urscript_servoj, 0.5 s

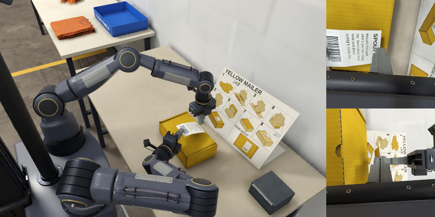R joints 35 81 34 120 -38 -66 35, 518 -30 135, 87 49 -5, 5 2 100, 0. L joints -16 74 17 44 -37 74 -55, 626 -26 142, 3 0 -100, 100 -1 3, 0. Torso joints 558. Base. Camera 71 -668 972, 36 65 -67, 87 -49 0
servoj([0.6155, 1.4101, 0.5848, 2.0988, -0.6636, -1.1539, 0.6021]) # right
rq_move(254) # right
servoj([-0.2803, 1.2896, 0.2972, 0.7645, -0.6516, 1.2864, -0.9577]) # left
rq_move(255) # left
set_torso([0.558])
set_base([0.000, 0.000, 0.0000])

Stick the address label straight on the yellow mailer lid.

servoj([0.6353, 1.4772, 0.5360, 2.0214, -0.7545, -1.1375, 0.6424]) # right
servoj([-0.2419, 1.3377, 0.3103, 0.8360, -0.6862, 1.2007, -0.9251]) # left
set_base([0.000, 0.000, -0.0001])
